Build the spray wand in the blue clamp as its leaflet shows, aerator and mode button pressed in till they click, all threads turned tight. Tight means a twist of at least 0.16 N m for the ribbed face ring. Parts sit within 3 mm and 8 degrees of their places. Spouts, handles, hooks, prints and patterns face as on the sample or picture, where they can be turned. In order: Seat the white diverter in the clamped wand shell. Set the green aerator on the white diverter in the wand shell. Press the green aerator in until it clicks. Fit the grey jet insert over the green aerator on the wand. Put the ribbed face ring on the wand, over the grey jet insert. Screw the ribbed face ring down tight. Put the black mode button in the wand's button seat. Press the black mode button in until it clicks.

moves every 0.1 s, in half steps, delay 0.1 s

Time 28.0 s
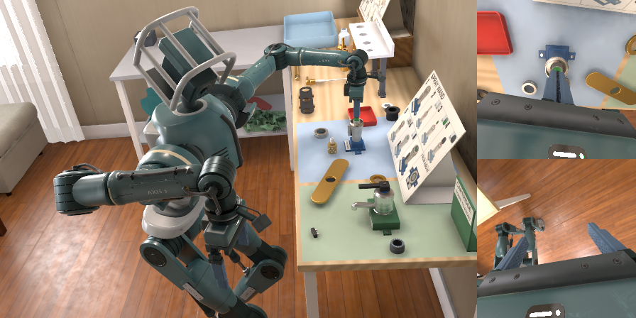C533 R472676421500600500466500406110e400632437 L579721632500600500475500403003e512668666

hold
L500508500
L500514500
L498518500
L498520500
L498526500
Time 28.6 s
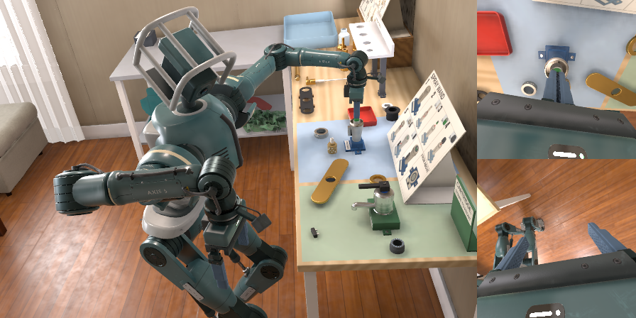C533 R472676421500600500466500406110e400632437 L579722632501600500475501403003e512668666

L498532500
L498532500
hold
hold
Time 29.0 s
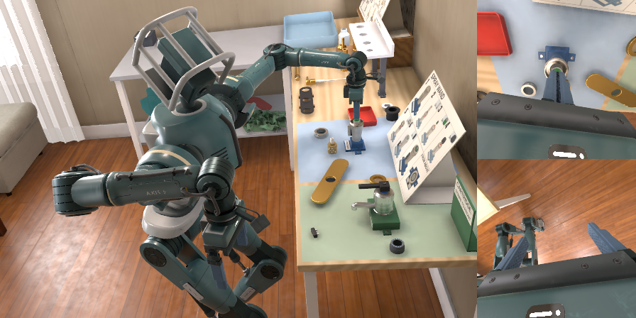C533 R472677420500600500466500406110e400632436 L579722632502600501475501403003e512668666

L498510500500500504540
L498486496498500504540
L501466472496502500540
L504450444497504494540
L504452416495506491537e524474478
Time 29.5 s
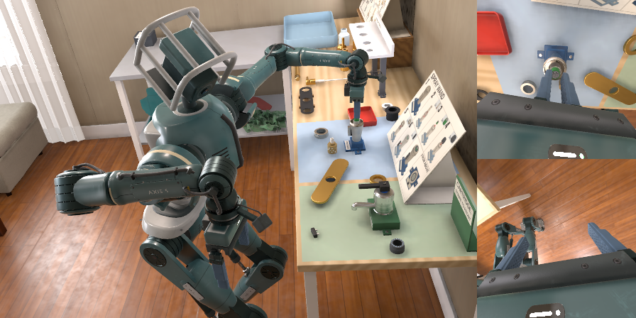C533 R472676421500600500466500406110e400632437 L579719630500600499475500403022e513668665

L506460398495508491500e529466471
L503466390495508491500
L501470390495506491500
L499472389493506491500
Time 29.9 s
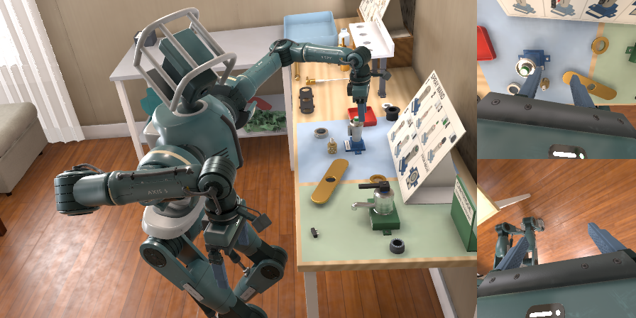C533 R472676421500600500466500406110e400632437 L580710610507600496470499405058e519662659

L497472387493508491500
L493472389493508491500
L491472389495508491500e532466447
L489472390495508491500
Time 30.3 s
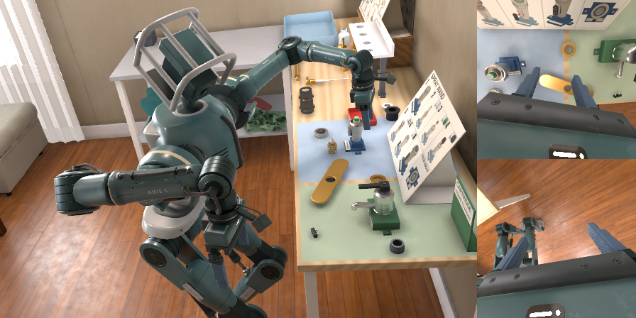C533 R472676421500600500466500406110e400632437 L580704586513599492465497406059e527657650

L487472390495506489500
L483478390493506489500
L483482388493508491500
L481490388495508491500
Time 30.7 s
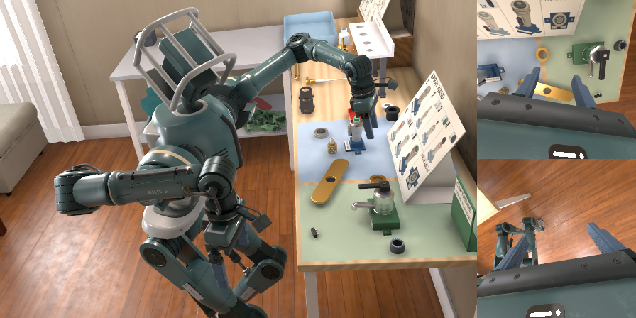C533 R472676421500600500466500406110e400632437 L577698563519597488460496408059e534651637

L481498388495506489500e522480422
L481510390495506489500e518484421
L483520392495508489500e516494421
L484540398495508489500e516506421
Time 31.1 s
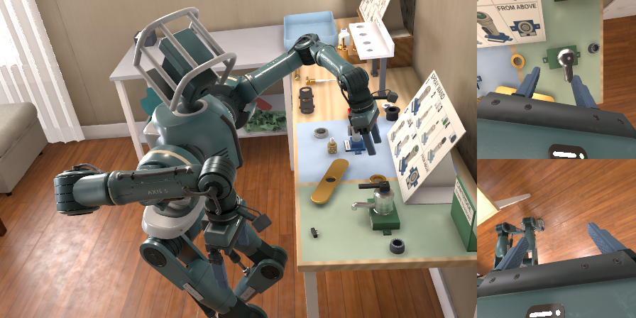C533 R472676421500600500466500406110e400632437 L573698539525595483455496411059e539647620

L488554404495508489500
L491566411495508489500
L496576417495506489500
L501584426495506489500
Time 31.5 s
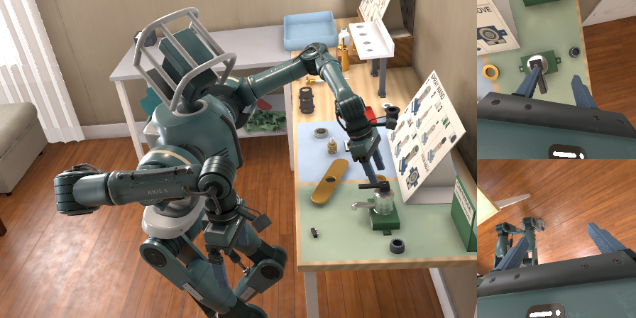C533 R472676421500600500466500406110e400632437 L570708518531593479450497413059e542650603

L507588434495508489500
L514586445495508489500
L517582455495506489500
L520570466497504492500
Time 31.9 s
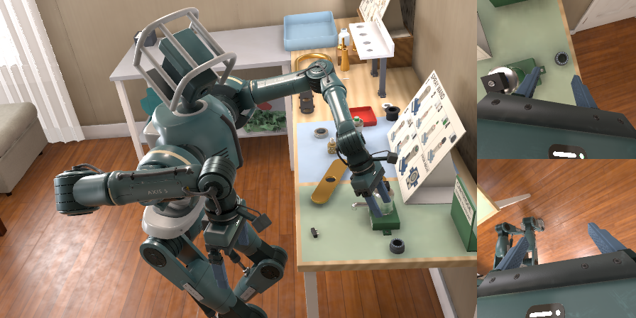C533 R472676421500600500466500406110e400632437 L572726504537590475446499416059e543660590

L521558476497504494500
L518540486499502494500
L513528491498502496500
hold
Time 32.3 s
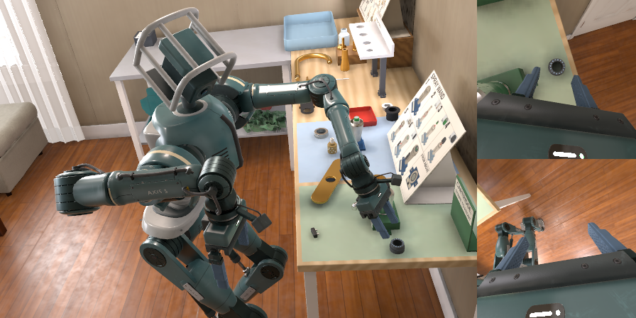C533 R472676421500600500466500406110e400632437 L575739498540587472444500417059e543668583

L502504500
hold
L500500500
L500502498
L505514494
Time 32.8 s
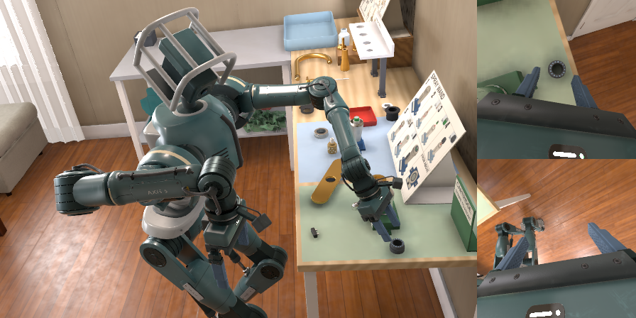C533 R472676421500600500466500406110e400632437 L576740497541587471443500418059e543669583

L509528489
L511532487
L511526489
L511522493
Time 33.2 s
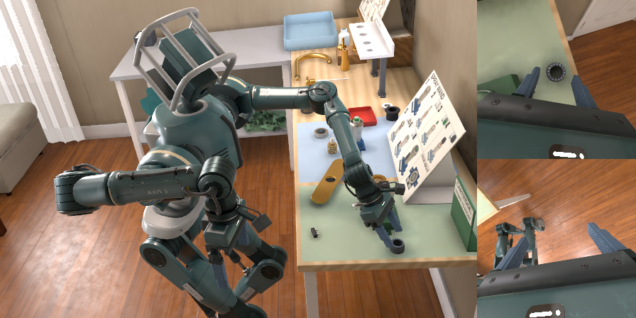C533 R472676421500600500466500406110e400632437 L578745495541587472443500418059e543672580

L511520495
L506512497
hold
hold
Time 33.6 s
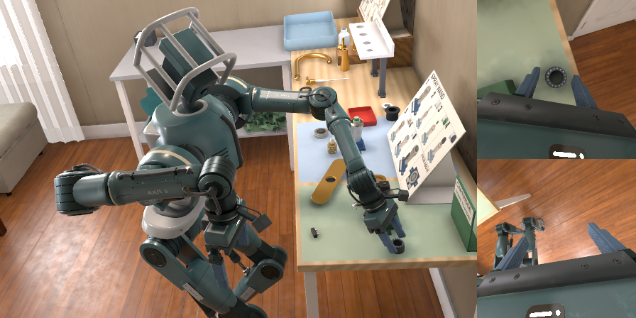C533 R472676421500600500466500406110e400632437 L580749494541587472443500418059e542675578

L500500500500500500466
hold
hold
hold
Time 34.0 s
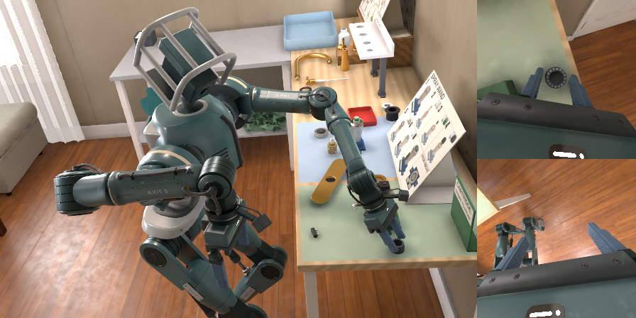C533 R472676421500600500466500406110e400632437 L580749494541587472443500418044e542675578

hold
hold
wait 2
L494476503
L489448511500498500500
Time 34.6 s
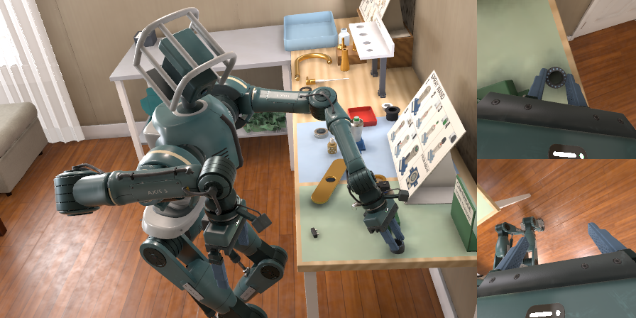C533 R472676421500600500466500406110e400632437 L580749494541587472443500418035e542675578

L488420521500496500500e505442527
L485408533502494500500e504434539
L485404545502492500500e501430548
L486406557500492502500
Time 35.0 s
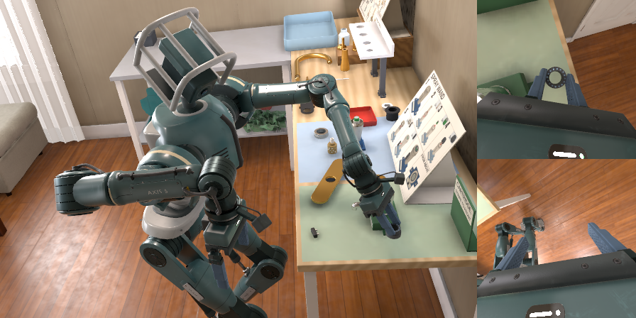C533 R472676421500600500466500406110e400632437 L577734498542587473445500416035e543665584

L489412567500492502500
L493418574500492500500
L494426582502494500500
L495432590502494500500
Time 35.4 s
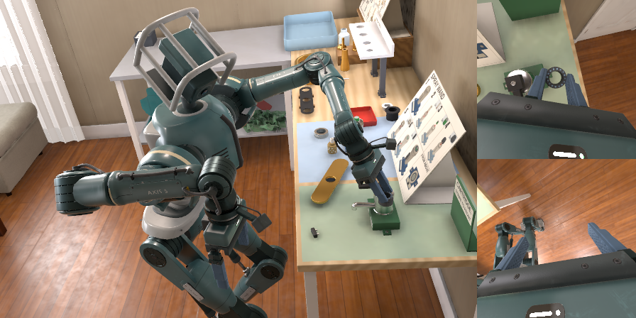C533 R472676421500600500466500406110e400632437 L574715511543587475450500413035e542652598

L496442596500492502500
L496452600500492502500
L497464604502492500500
L499472608502494500500
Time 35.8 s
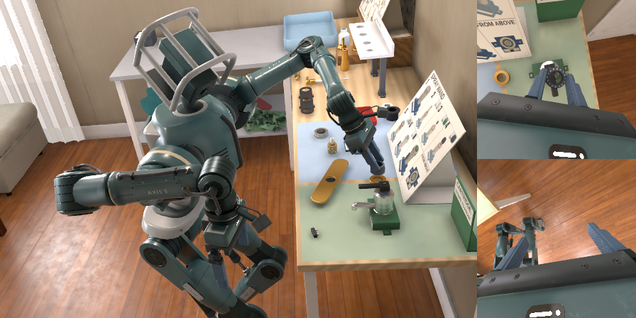C533 R472676421500600500466500406110e400632437 L573702531544587477454500411035e539647618

L499484612502494502500e464508601
L500494615500492502500e458514598
L501504613500492500500
L501510611502492500500
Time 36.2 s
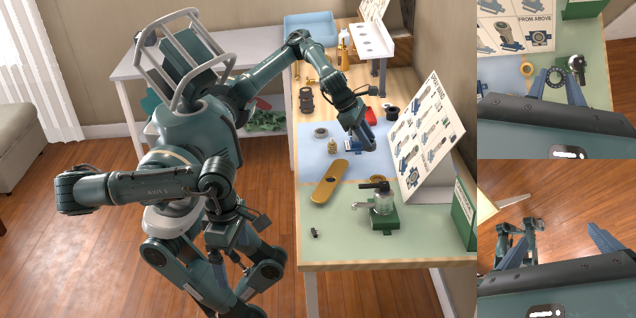C533 R472676421500600500466500406110e400632437 L572698555545587479458500409035e531648639

L503516613502492500500
L505518611500492500500
L507520611500494500500
L507522611502494500500
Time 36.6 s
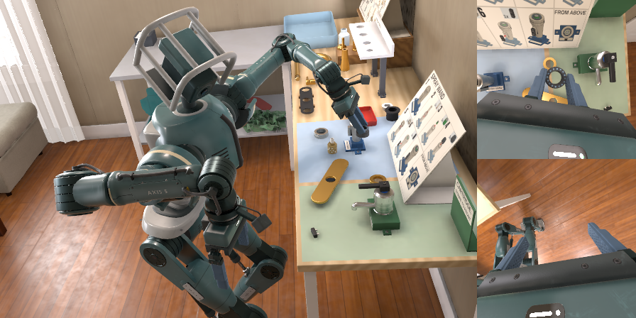C533 R472676421500600500466500406110e400632437 L573701578546587482463500407035e520658658

L509522609502492500500
L511520610502492500500
L515518610500492500500
L517518608500492500500
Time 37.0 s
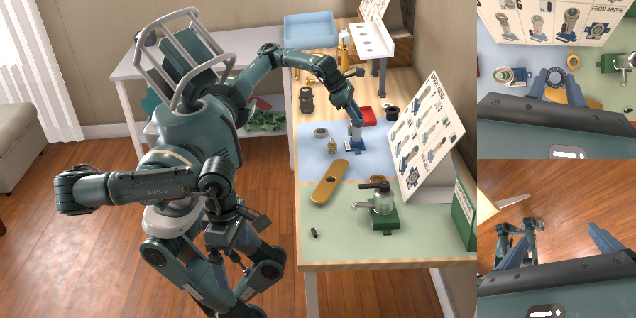C533 R472676421500600500466500406110e400632437 L575706602547587484468500405035e505669670

L516518600500494500500
L515520590502494500500e456536514
L515522574502494498500
L512522556
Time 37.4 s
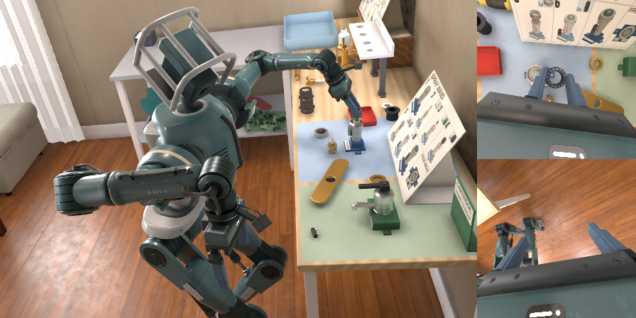C533 R472676421500600500466500406110e400632437 L578710623548587486472500404035e494678676

L507522535500498500500
L504520519500498500500
L501514508
hold
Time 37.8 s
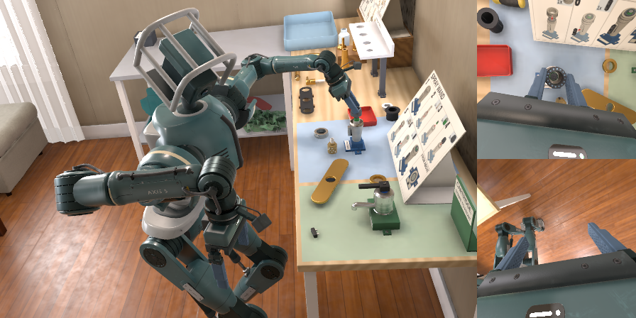C533 R472676421500600500466500406110e400632437 L579714632548587487474500403035e490681677

hold
hold
L500510496498500500500
L502520496
L500526498498500500500
